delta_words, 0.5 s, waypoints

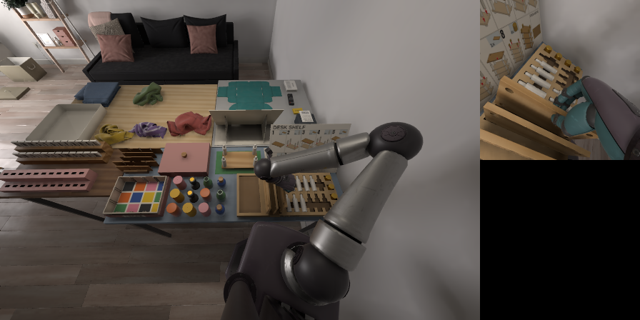R 206 716 313, 2 100 7, 100 -1 -2, 3, tips 16 37 124, 24 55 126, 7 56 125, -10 42 57, -21 38 54. Camera 868, 0 84 54, 100 0 0

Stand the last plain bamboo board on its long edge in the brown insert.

R down 13 near 4 tipaway 0 close 3t504537479i494479490m498480488r500500499l501501500
